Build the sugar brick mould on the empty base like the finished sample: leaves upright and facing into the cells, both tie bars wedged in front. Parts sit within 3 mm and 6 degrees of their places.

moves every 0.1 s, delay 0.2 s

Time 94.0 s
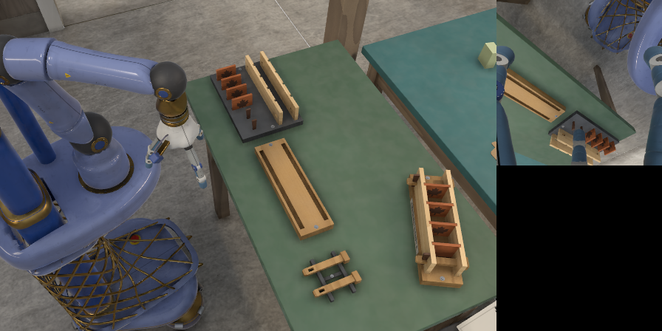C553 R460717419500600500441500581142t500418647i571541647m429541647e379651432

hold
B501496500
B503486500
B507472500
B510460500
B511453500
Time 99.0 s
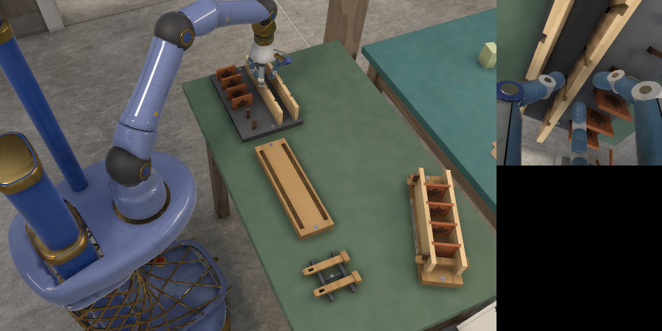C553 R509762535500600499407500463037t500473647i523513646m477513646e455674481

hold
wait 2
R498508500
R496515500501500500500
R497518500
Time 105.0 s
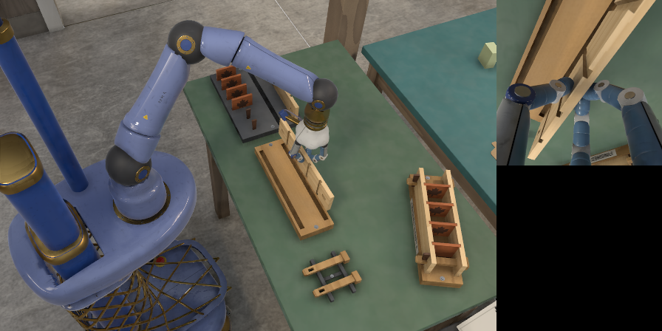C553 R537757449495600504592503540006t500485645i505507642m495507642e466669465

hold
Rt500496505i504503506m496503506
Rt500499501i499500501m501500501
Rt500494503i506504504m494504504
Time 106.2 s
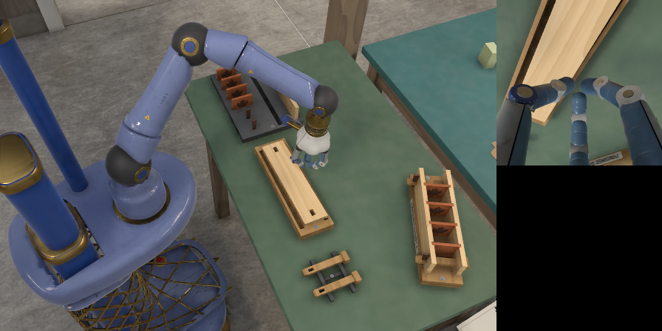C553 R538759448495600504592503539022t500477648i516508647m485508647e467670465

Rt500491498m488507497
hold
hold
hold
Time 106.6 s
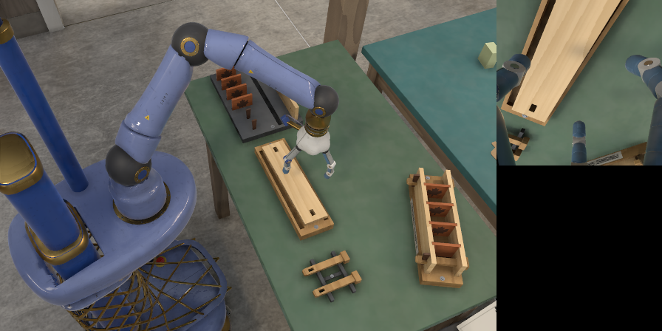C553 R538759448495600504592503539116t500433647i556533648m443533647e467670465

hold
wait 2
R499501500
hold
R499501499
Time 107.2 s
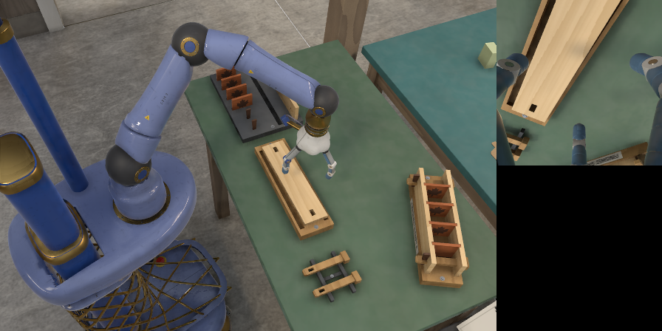C553 R538759448495600504592503539119t500432647i558534647m441534647e467670465

R498502499
R498502500499500499500
R498502500
R497502500
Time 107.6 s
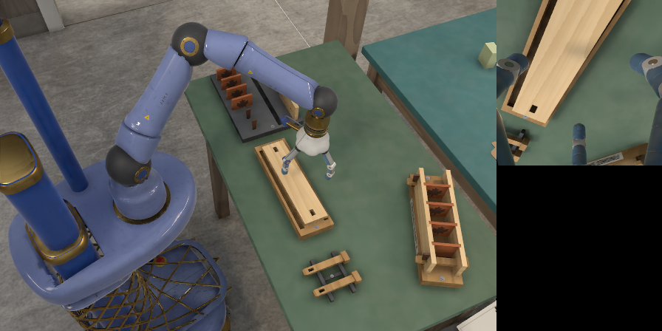C553 R537760448495600504592503539119t500432647i558534647m441534647e467670465

R498503499
R498503499499500499500
R497503499
R497503500
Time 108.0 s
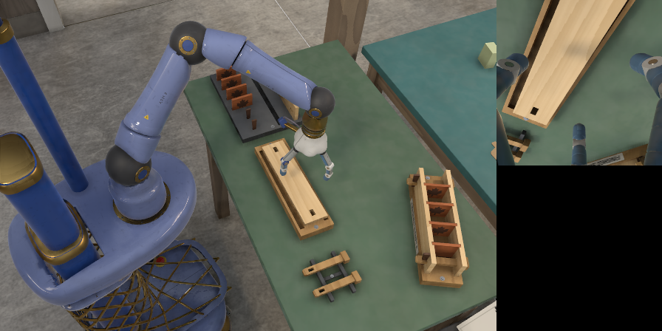C553 R536761448496600503592503539119t500432647i558534647m441534647e466670466

R497503500
R497503500499501499500
R497503499
R497503499
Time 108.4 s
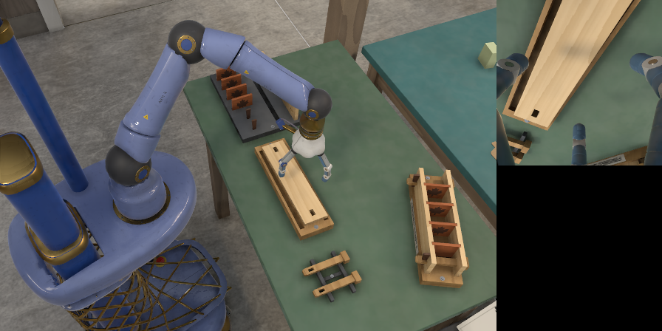C553 R535763447497600502592502539119t500432647i558534647m441534647e465669466

R498503499
R497503500499500499500
R497503500
R497502500
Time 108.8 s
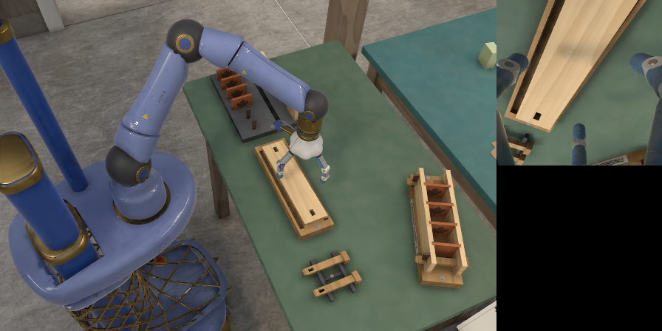C553 R534764447498600502592502538119t500432647i558534647m441534647e464669466

R498502500
R498502500500500499500
R498502500
R498502499
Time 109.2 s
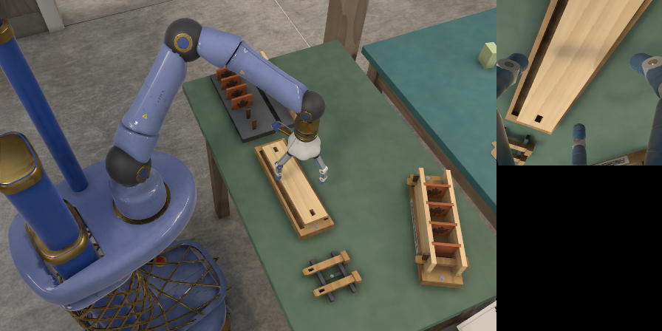C553 R533765447498600501592501538119t500432647i558534647m441534647e463668467

R499502499499500500500
R499501500
R499501500
hold
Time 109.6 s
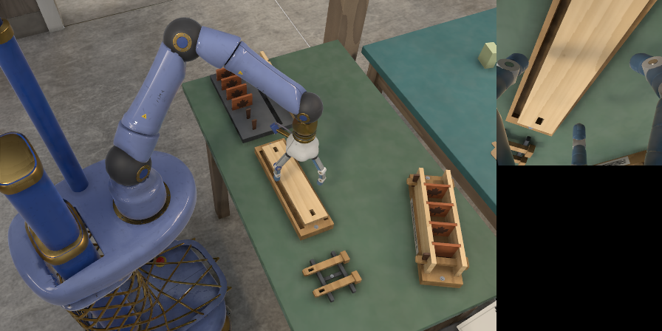C553 R532766447499600500592501538119t500432647i558534647m441534647e462668467

hold
R499500500
hold
hold
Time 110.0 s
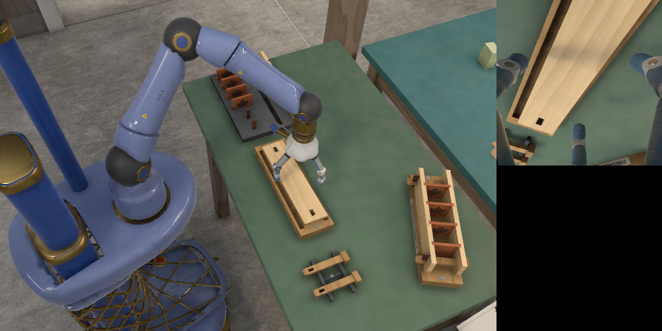C553 R532767447499600500592501538119t500432647i558534647m441534647e462668467

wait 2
R500509500500500499500
R500518500
R501521500
R500519500
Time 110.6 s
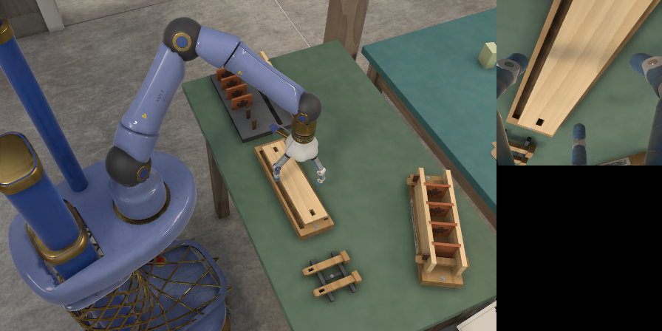C553 R532768447500600500592500538119t500432647i558534647m441534647e462668467

R500511499
R499504499
R500500500
hold
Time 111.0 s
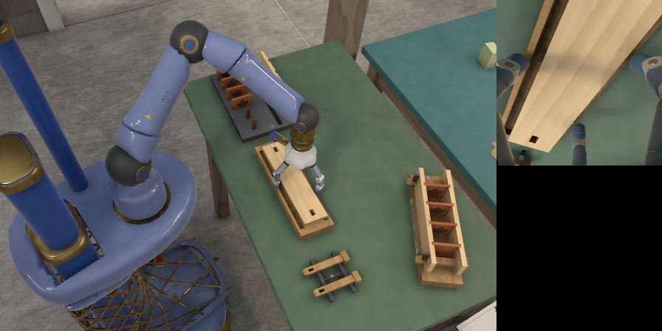C553 R532775447500600500592500538120t500432647i558534647m441534647e466671468

hold
hold
R500501500
R500504500
R500505500e502504504
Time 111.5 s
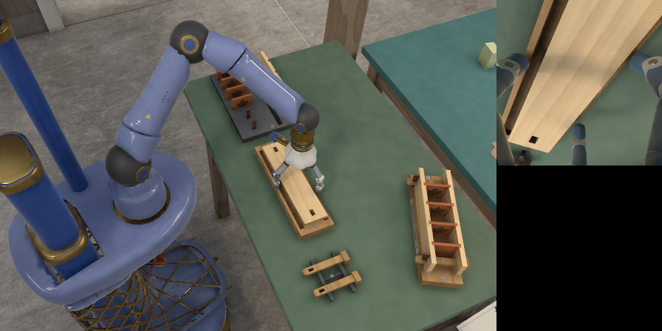C553 R532775447500600500592500538120t500432647i558534647m441534647e465671468

R500504500
hold
R500499500i500500499
hold
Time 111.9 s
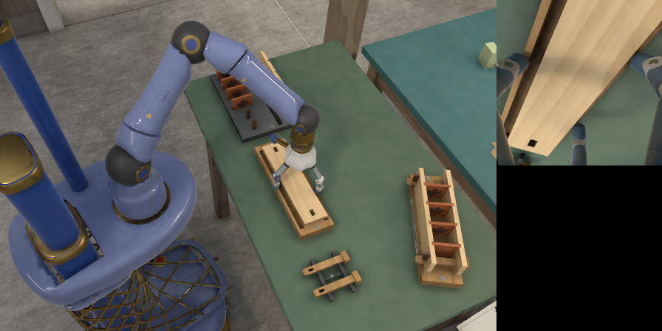C553 R532777447500600500592500538120t500432646i559534647m441534647e466672469

R500500500
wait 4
Rt500503500i496498500m503499500
Rt500505500i495496500m505497500
Ri495496500
Rt500504500i494496501m505497500
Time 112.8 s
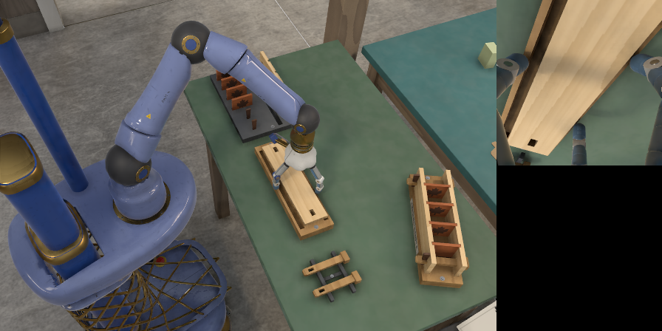C553 R532777447500600500592500538118t500433646i557534646m442534646e466672469

Rt500498500i494495501m505497500
Rm500499500
hold
Ri496496500
Rm499500500
hold
Ri496495500
hold
R499500499500500500500
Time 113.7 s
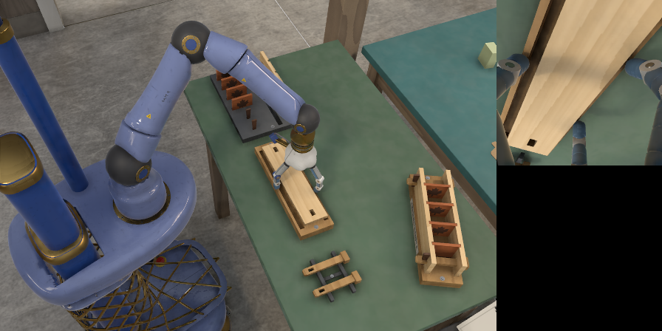C553 R532777447500600500593500538111t500433646i552533646m446531646e466672469

Ri496495500
hold
hold
Rt500504500i499496500m502499500
Rt500510501i491492501m510494501
Rt500517501i483487500m518489500
Rt500520501i477484499m523486499
Rt500520500
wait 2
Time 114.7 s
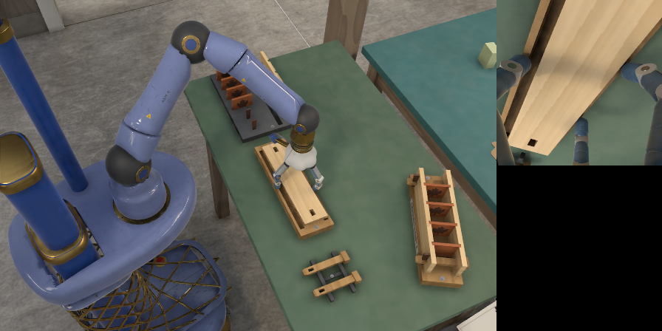C553 R532777447500600500593500538101t500435647i544533647m455532647e466672469

hold
hold
R498499499
hold
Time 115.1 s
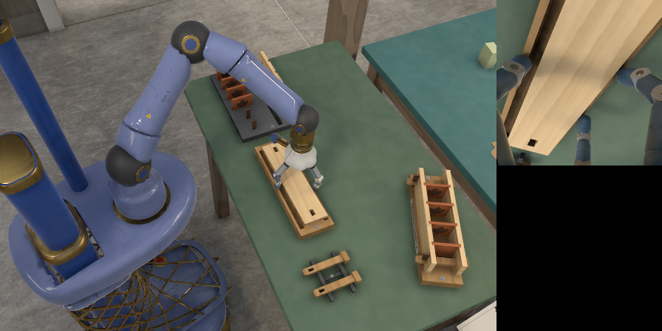C553 R532777447501600500593499538096t500435646i539533647m460532647e466672469

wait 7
R500500500500500500500
hold
hold
hold
Rt500519500i488489498m510490498
Rt500515500i495493499m504494499
Rt500510501i504498500m496498500
Rt500507500i510500500m491500500
R500499500t500507500i512500500m490500500
Rt500508501i511499500m490499500
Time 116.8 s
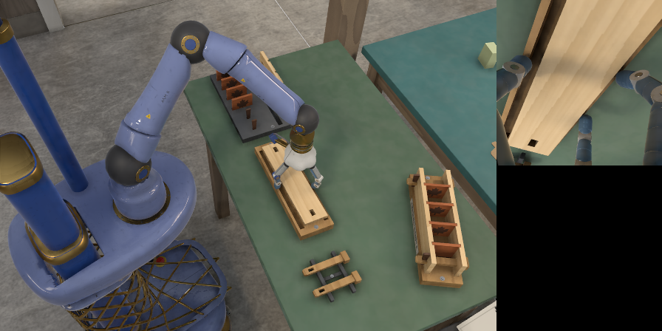C553 R532777447501600500593499538094t500436646i537533646m461533647e466672469

Rt500509501i509497500m492497500
Rt500504501i507495500m496496500
Rt500503500i506494500m499496500
Ri504493500m500496500
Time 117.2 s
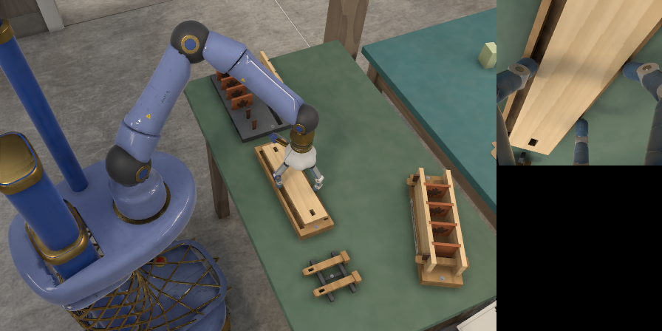C553 R532776447501600500593499538102t500442647i549533647m450532647e466672469

Rt500500499i503492499m500496499
Ri501492499m501495499
Rm501495500
R499500500t500499500i501494500m502498501
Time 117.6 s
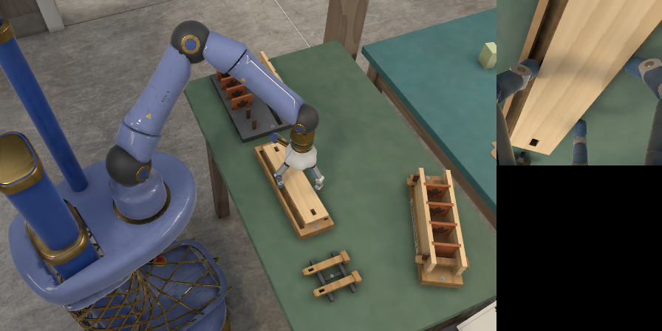C553 R532776447501600500593499538102t500444647i553532647m449531646e466672469

R502500501t500503501i494495501m506497501
R504500502500499501500t500506500i490494501m510495500
Rm510496500
Rt500505500i494497500m507497500
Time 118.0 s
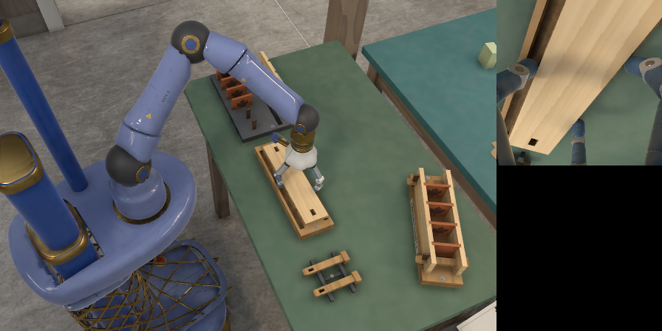C553 R533776447501600500593499537101t500443646i554530646m450527646e466672469

R500500500t500506500i499497500m505497500
Rt500511500i494493500m510492500
Rt500517499i486488499m517488498
Rt500518498i485487498m518487497
